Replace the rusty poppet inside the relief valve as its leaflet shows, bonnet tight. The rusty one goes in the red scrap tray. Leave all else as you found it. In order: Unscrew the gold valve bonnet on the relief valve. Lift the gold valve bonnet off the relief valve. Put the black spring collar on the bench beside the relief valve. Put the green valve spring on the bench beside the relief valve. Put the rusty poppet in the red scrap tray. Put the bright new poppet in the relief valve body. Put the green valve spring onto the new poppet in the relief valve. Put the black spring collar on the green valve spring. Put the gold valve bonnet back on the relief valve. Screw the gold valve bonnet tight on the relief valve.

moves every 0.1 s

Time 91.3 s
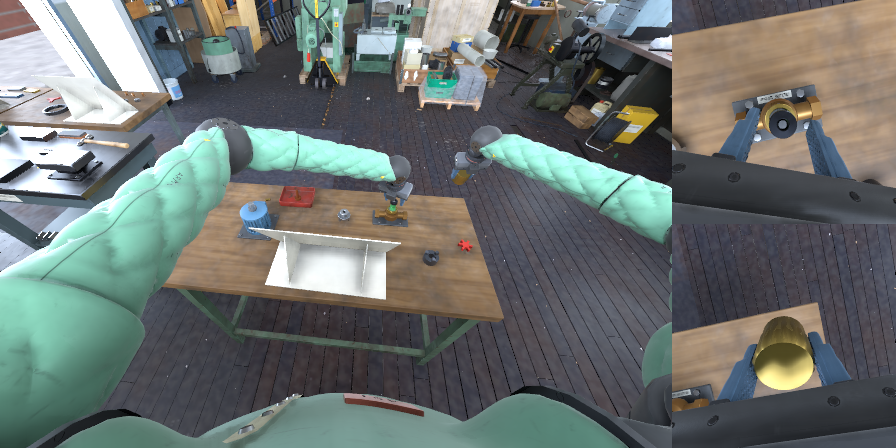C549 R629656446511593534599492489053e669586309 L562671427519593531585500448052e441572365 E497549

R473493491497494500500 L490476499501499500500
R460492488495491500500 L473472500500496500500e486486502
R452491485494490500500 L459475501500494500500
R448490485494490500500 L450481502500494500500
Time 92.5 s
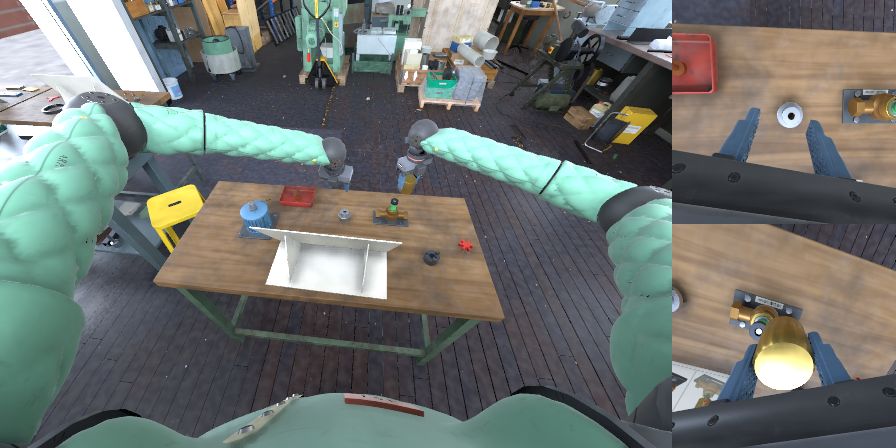C549 R570654429500600508591496542053e654588328 L506657431512593534595500468052e396557358 E497549

R471514489493488500500 L485509500500497500500
R483520493494490500500
R492525495496494500500
R496521498
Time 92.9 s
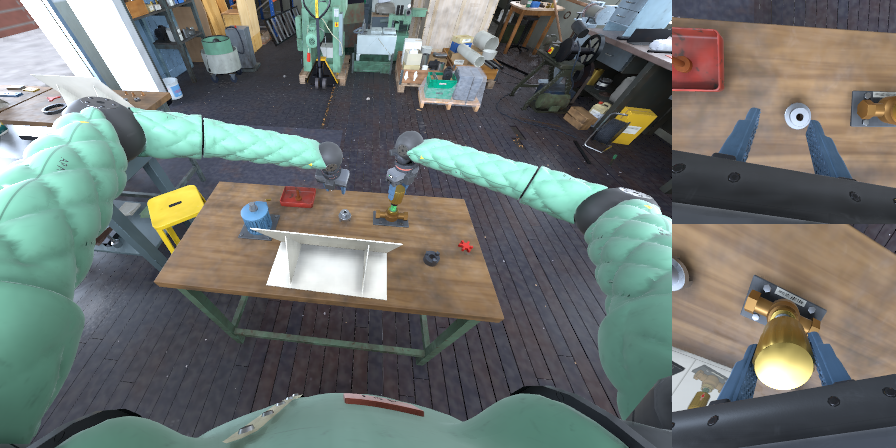C549 R563665427500600500585500553053e648593332 L504661431511593534595500470052e394559357 E497549

R498520498
R499517498 L498498498
R499515498
R499510499
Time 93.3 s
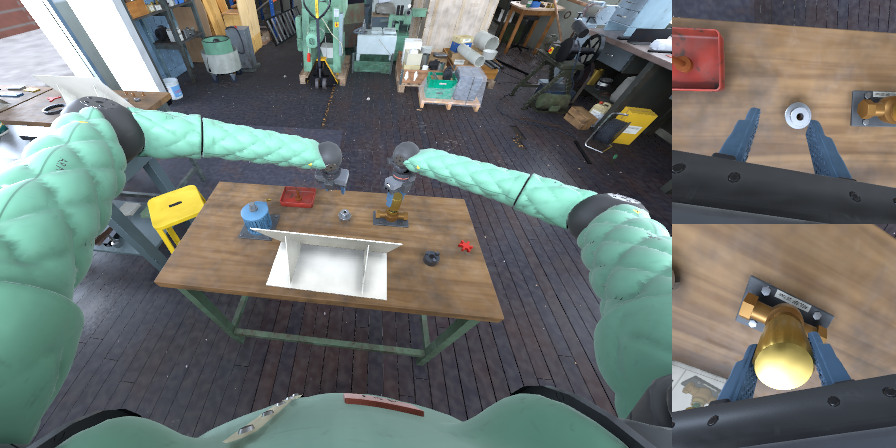C549 R563674427500600500585500553053e646597332 L504660431511593534595500470052e394559357 E497549

R499505499
hold
hold
hold
hold
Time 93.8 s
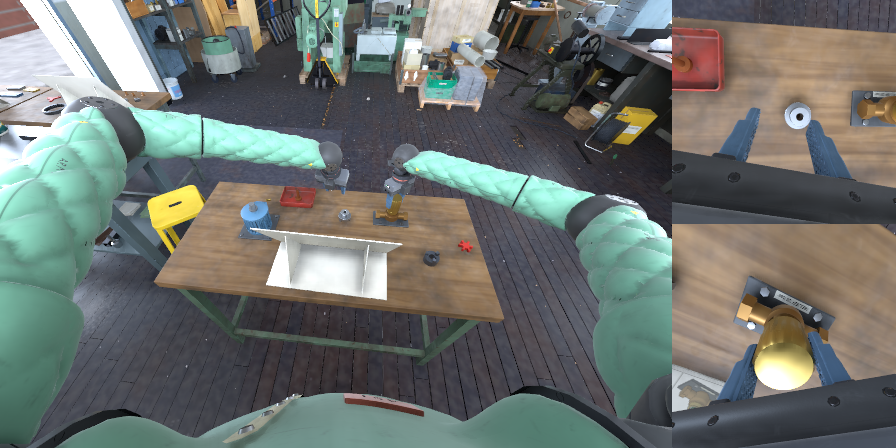C549 R563675427500600500585500553053e646598332 L504660431511593534595500470052e394559357 E497549

R499497499500508500500
R499499499500523500500
R499500499500534500500
R499500498500536500500
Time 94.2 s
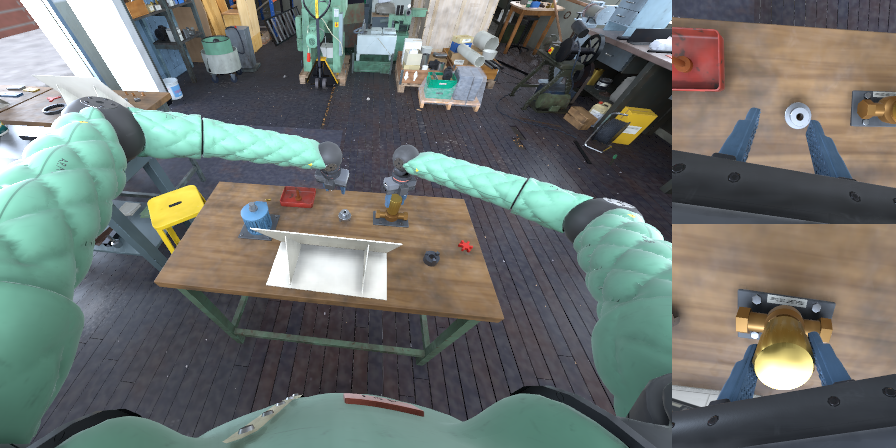C549 R563676427500600500598500518053e645600331 L504660431511593534595500470052e394559357 E497549

R499499498500536499500
R499499499500536499500
R499499499500535500500
R499500499501536500500
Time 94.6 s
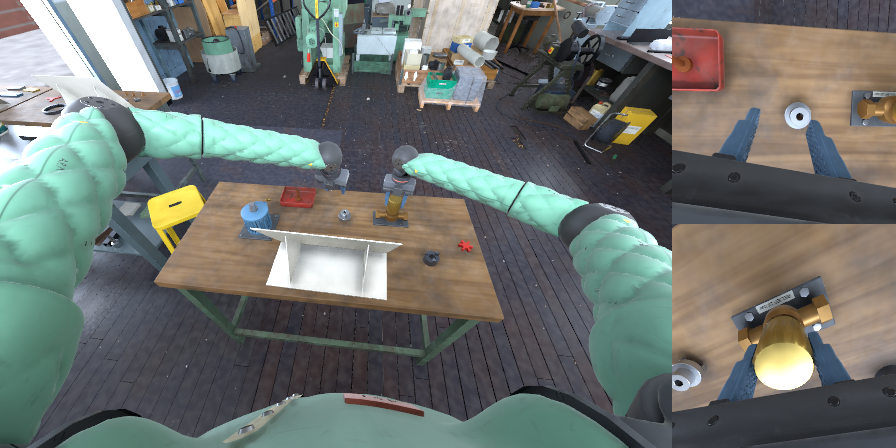C549 R563677427500600499593500464053e645603331 L504660431511593534595500470052e394559357 E497549

R499499499501536500500
R499498499500537500500
R499498499500536500500
R499499499500537500500
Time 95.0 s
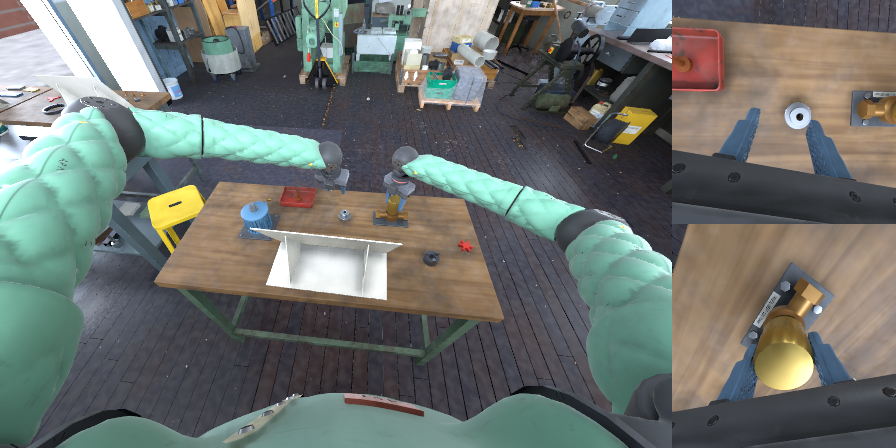C549 R563678427500600500559500420053e644606329 L504660431511593534595500470052e394559357 E497549

R500499499500537500500
R500499499501536499500
R499499499501536499500
R499500499500536500500
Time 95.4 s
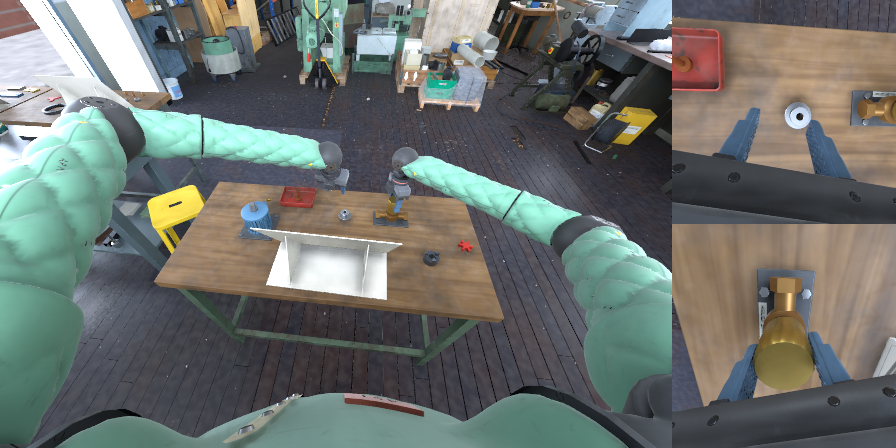C549 R563678427500600500508500400053e643610328 L504660431511593534595500470052e394559357 E497549

R499499499500537500500
R499499499500537500500
R499499499500536500500
R499499499500537500500
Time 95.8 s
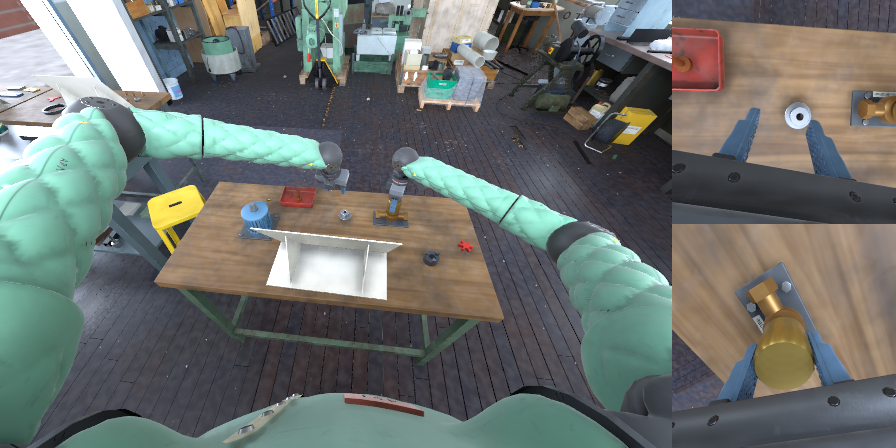C549 R563678427500600500454500411053e642613327 L504660431511593534595500470052e394559358 E497549

R499499499500537500500
R499498499500536500500
R499498499500537500500
R499498499500536500500
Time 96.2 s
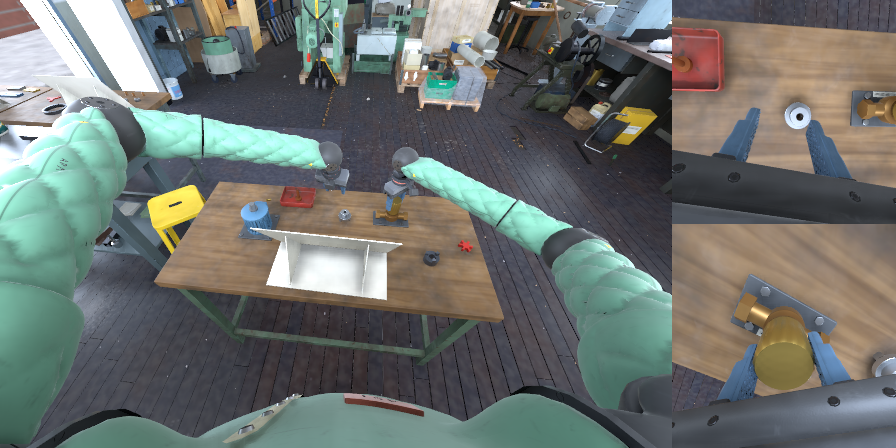C549 R563678427500600500414500449053e640617326 L504660431511593534595500470052e394559357 E497549

R499498499500537500500
R499499499500537500500
R499499499500537500500
R499498499500537500500
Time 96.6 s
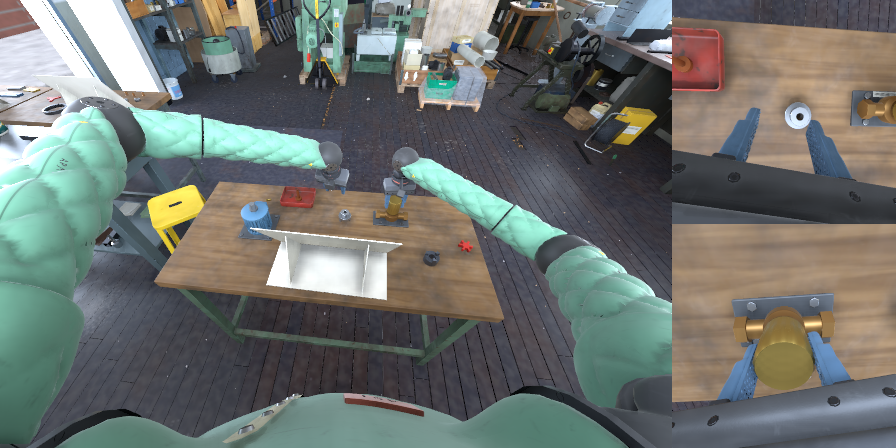C549 R563678427500600500400500503053e639621324 L504660431511593534595500470052e394559357 E497549

R499498499500536500500
R499498499500536500500
R499498499500536500500
R499498499500536500500
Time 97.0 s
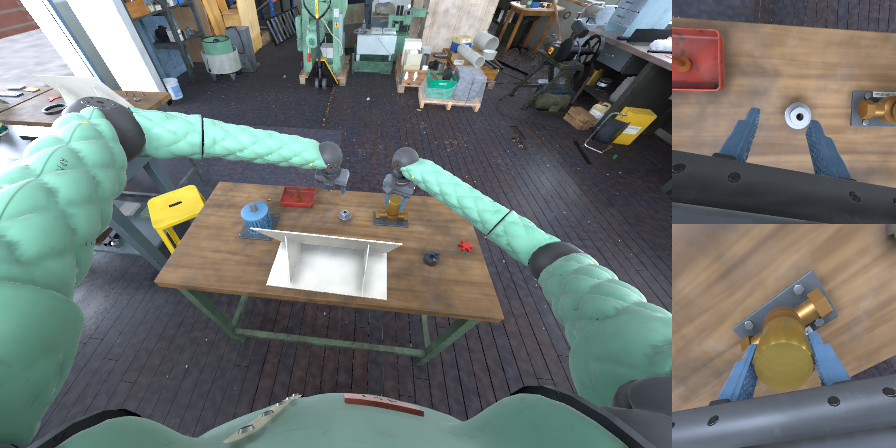C549 R563678427500600500416500555053e636626322 L504660431511593534595500470052e394559357 E497549

R499498499500537500500
R499498499500536500500
R499498499500536500500
R499499499500536500500
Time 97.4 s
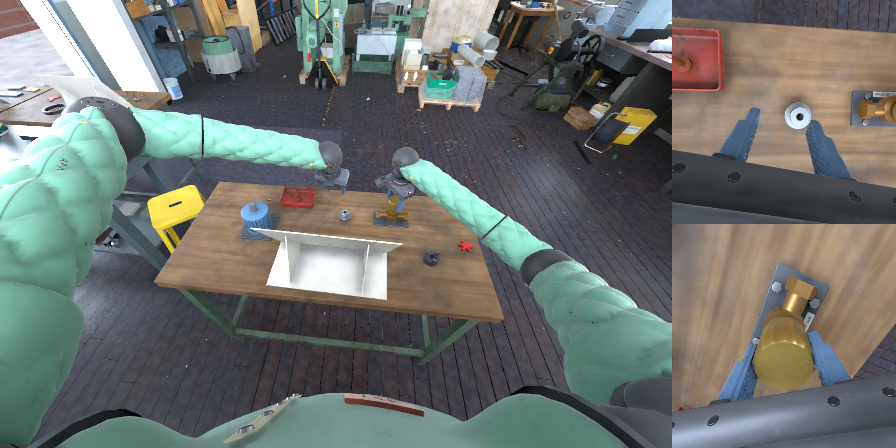C549 R563678427500600500458500591053e633631320 L504660431511593534595500470052e394559357 E497549

R499499499500536500500
R499498499500537500500
R499498499500536500500
R499499499500537500500
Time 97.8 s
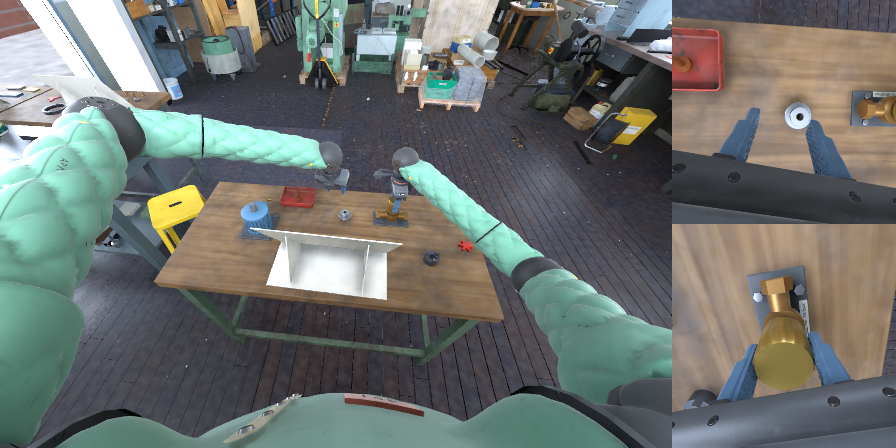C549 R563678427500600500512500599053e629637319 L504660431511593534595500470052e394559357 E497549

R499499499500536500500
R499498499500536500500
R499498499500537500500
R499498499500534500500
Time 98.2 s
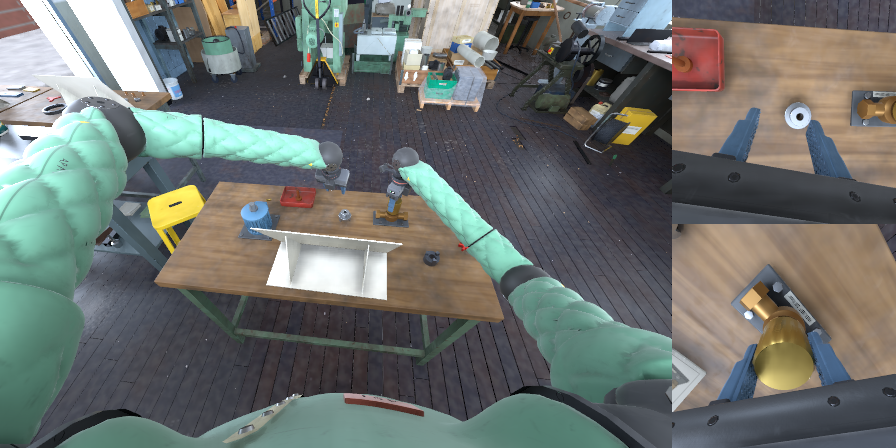C549 R563678427500600500563500578053e624643317 L504660431511593534595500470052e394559357 E497549

R499498499500520500500
R499498499500507500500
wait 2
R499499499500500500514
hold
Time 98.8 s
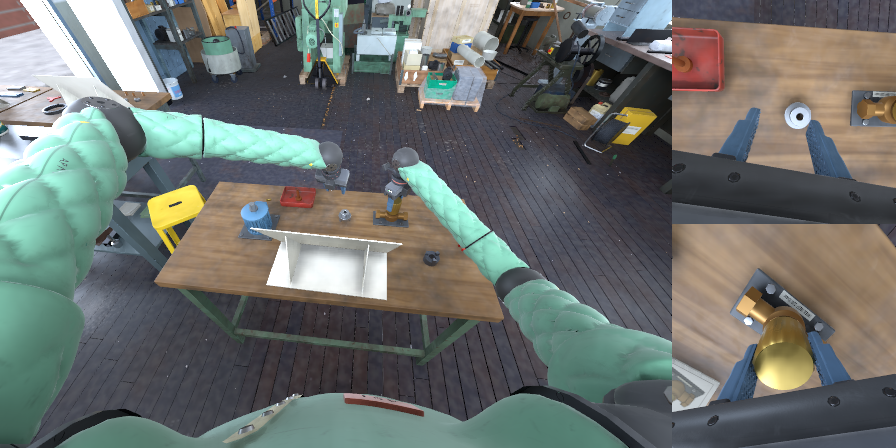C549 R563678427500600500572500570053e622645316 L504660431511593534595500470052e394559358 E497549

hold
hold
R499499499500488500500
R499498498500466500500
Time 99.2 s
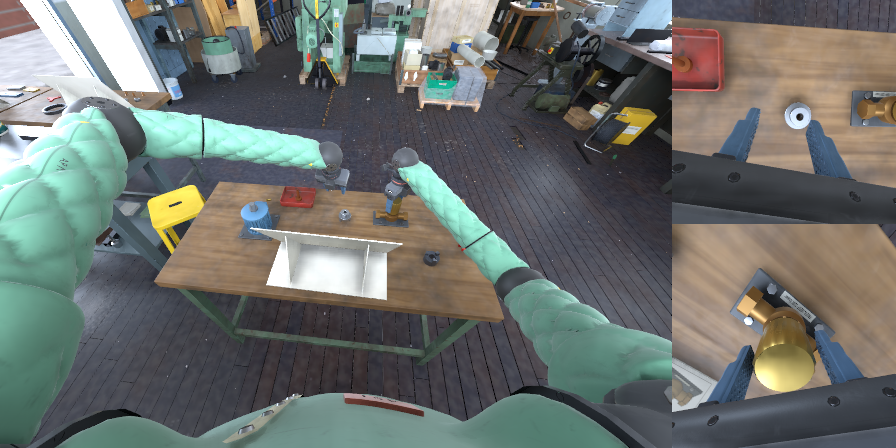C549 R563679427500600500566500575067e622644316 L504661431511593534595500470052e394559358 E497549

R500497499500452500500e511483513
R500498499500448500500
R499498499500447500500
R499497499500446500500
